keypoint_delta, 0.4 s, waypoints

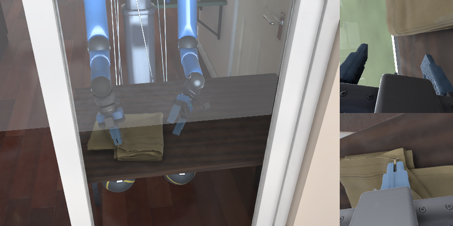R -196 950 1164, 23 94 -25, -97 23 -5, 3. L 19 942 1248, -41 47 -78, 22 88 42, 94. Base. Camera 1037, 0 58 82, 100 0 0

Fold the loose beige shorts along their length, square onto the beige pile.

R481494502541481497552486498 L500500500 B500500500
